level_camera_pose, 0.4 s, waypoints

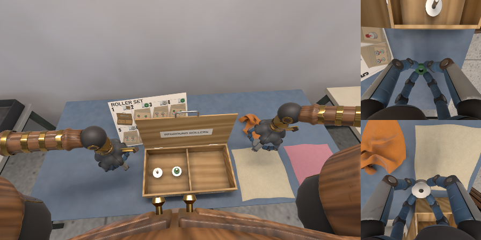R 414 775 326, 0 100 -1, -66 0 -75, 48, tips 0 -33 179, 34 0 178, 0 34 179, -33 1 179. L -296 771 225, 0 100 0, 76 0 -66, 26, tips 0 23 179, 22 0 179, 0 -22 179, -23 0 179. Base. Camera 924, 0 86 52, 100 0 0
R603694332500600499434500425048t500500500i500500500m500500500r500500500 L426693306500600500576500434026t500500500i500500500m500500500r500500500 B500500500

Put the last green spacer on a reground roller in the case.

R604694332500600499434500425033t500513495i483500492m499483493r518499492 L464695300500600500575500434011t500489494i484500492m501518491r516500492
